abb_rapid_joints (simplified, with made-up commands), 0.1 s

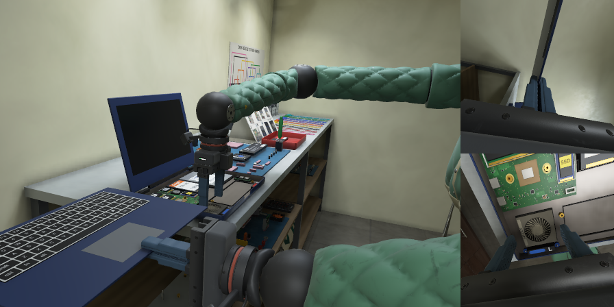R joints 89 2 -97 85 -90 82 -97, 717 271 42, 0 0 -100, 0 -100 0, 76. L joints 62 97 -94 122 -57 -40 49, 654 613 89, 100 0 0, 0 0 100, 3. Torso joints 603. Base. Camera 392 999 343, 35 -91 -23, -93 -37 6
T_ROB_R: MoveAbsJ [89.4,1.8,-97.4,84.8,-90.2,82.0,-97.0], v10, fine, tool0;
T_ROB_R: g_MoveTo 76.2;
T_ROB_L: MoveAbsJ [62.0,97.2,-94.1,122.0,-56.8,-39.8,48.7], v10, fine, tool0;
T_ROB_L: g_MoveTo 2.6;
Set_torso [602.9];
Set_base [0.0,0.0,0.0];

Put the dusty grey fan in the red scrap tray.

T_ROB_R: MoveAbsJ [88.6,1.7,-98.1,84.5,-91.0,81.2,-97.1], v100, fine, tool0;
T_ROB_L: MoveAbsJ [61.9,97.1,-94.3,122.0,-57.6,-40.4,49.3], v10, fine, tool0;
T_ROB_L: g_MoveTo 0.0;
Set_base [0.0,-0.1,0.0];
